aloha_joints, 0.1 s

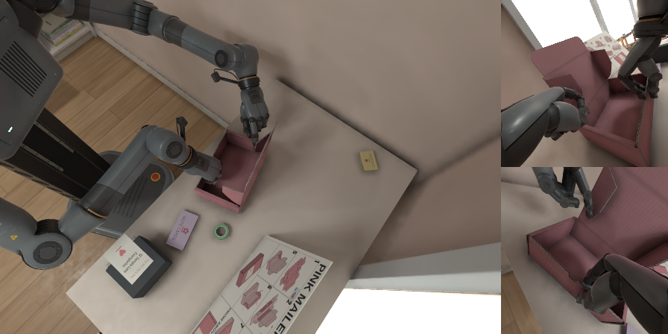R joints 35 21 -57 100 17 -84 70, 525 32 44, -17 8 -98, 98 -1 -17, 0, tips 17 37 123, 24 52 125, 6 51 125, -13 48 121. L joints 26 43 -22 92 84 -56 -31, 625 170 96, 5 -33 -94, -62 73 -29, 0, tips 35 -77 94, 30 -111 120, 6 -40 65, -13 -37 60. Torso joints 617. Base. Camera 724 -256 878, -8 37 -92, 97 25 1
[0.454, 0.750, -0.378, 1.603, 1.459, -0.975, -0.533, 0.00, 0.035, -0.077, 0.094, 0.030, -0.111, 0.120, 0.006, -0.040, 0.065, -0.013, -0.037, 0.060, 0.604, 0.368, -1.001, 1.753, 0.295, -1.472, 1.228, 0.00, 0.017, 0.037, 0.123, 0.024, 0.052, 0.125, 0.006, 0.051, 0.125, -0.013, 0.048, 0.121, 0.617, 0.000, 0.000, 0.000]

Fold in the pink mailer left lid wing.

[0.345, 0.819, -0.321, 1.726, 1.484, -0.982, -0.518, 0.00, 0.036, -0.077, 0.094, 0.029, -0.113, 0.120, 0.006, -0.040, 0.065, -0.013, -0.037, 0.060, 0.601, 0.370, -1.004, 1.748, 0.299, -1.466, 1.222, 0.00, 0.020, 0.065, 0.110, 0.022, 0.030, 0.114, 0.006, 0.049, 0.124, -0.013, 0.047, 0.120, 0.616, 0.000, 0.000, 0.000]
